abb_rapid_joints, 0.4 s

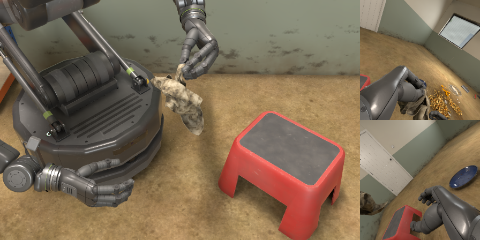R joints 16 43 -31 92 -4 26 114, 474 -162 404, 17 96 -20, 98 -18 0, 58, tips 15 10 125, 21 83 125, 4 83 125, -12 84 121, -28 86 110. L joints 17 29 -23 138 17 -40 83, 479 42 605, 24 -91 -34, -97 -26 0, 0, tips 15 -41 125, 22 -50 126, 6 -50 126, -12 -47 122, -27 -49 109. Torso joints 18. Camera 967 -396 1103, -54 46 -71, 67 74 -3
T_ROB_R: MoveAbsJ [16.1,43.1,-30.9,91.5,-4.3,25.6,114.3], vmax, fine, tool0;
T_ROB_R: g_MoveTo 58.2;
T_ROB_R: Set_thumb [14.8,10.2,124.7];
T_ROB_R: Set_index [20.7,83.4,125.3];
T_ROB_R: Set_middle [4.0,83.3,124.9];
T_ROB_R: Set_ring [-12.3,84.0,121.3];
T_ROB_R: Set_little [-27.7,86.1,109.7];
T_ROB_L: MoveAbsJ [17.5,28.6,-23.1,138.5,17.3,-39.7,82.7], vmax, fine, tool0;
T_ROB_L: g_MoveTo 0.0;
T_ROB_L: Set_thumb [14.8,-41.4,125.0];
T_ROB_L: Set_index [21.9,-50.4,125.7];
T_ROB_L: Set_middle [5.8,-49.8,125.9];
T_ROB_L: Set_ring [-12.4,-46.8,121.9];
T_ROB_L: Set_little [-27.1,-48.9,109.5];
Set_torso [17.7];

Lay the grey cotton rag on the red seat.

T_ROB_R: MoveAbsJ [17.7,38.7,-30.3,88.9,-6.6,30.5,109.1], vmax, fine, tool0;
T_ROB_R: g_MoveTo 47.3;
T_ROB_R: Set_thumb [14.8,16.2,124.7];
T_ROB_R: Set_index [20.7,78.4,125.3];
T_ROB_R: Set_middle [4.1,78.3,125.9];
T_ROB_R: Set_ring [-12.4,79.0,121.3];
T_ROB_R: Set_little [-27.7,77.1,109.7];
T_ROB_L: Set_thumb [21.7,-85.2,98.1];
T_ROB_L: Set_index [17.7,-24.3,111.6];
T_ROB_L: Set_middle [4.9,-37.1,118.4];
T_ROB_L: Set_ring [-12.4,-46.7,121.9];
T_ROB_L: Set_little [-27.0,-48.9,109.5];
